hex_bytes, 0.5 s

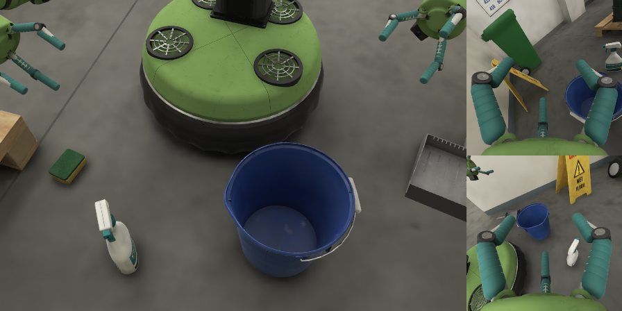R -306 525 505, 84 29 -46, -39 -26 -88, 96. L 297 471 511, -62 7 -78, -78 7 62, 102. Camera 1083, 1 84 55, 100 -1 0

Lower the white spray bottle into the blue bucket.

5707CE9FA73A51C469191800800800800800800000
